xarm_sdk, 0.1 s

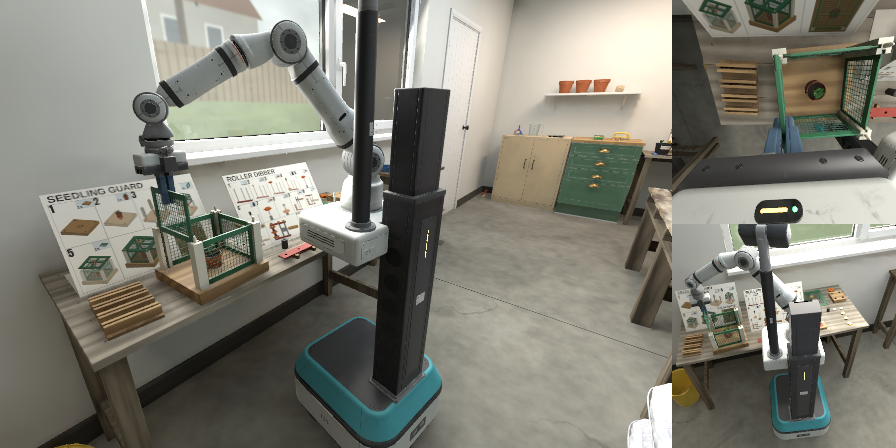R 235 558 987, 0 0 -100, 20 -98 0, 4. Base. Camera -638 767 1209, 69 -64 -35, -68 -73 0
arm.set_servo_cartesian([234.6, 558.4, 986.8, -179.7, 0.1, 11.4])
arm.set_gripper_position(34)
base.move(0.0, 0.0, 0.0)

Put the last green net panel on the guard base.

arm.set_servo_cartesian([234.6, 558.5, 980.6, -179.7, 0.1, 11.4])
arm.set_gripper_position(3)
base.move(0.2, 0.0, 0.0)
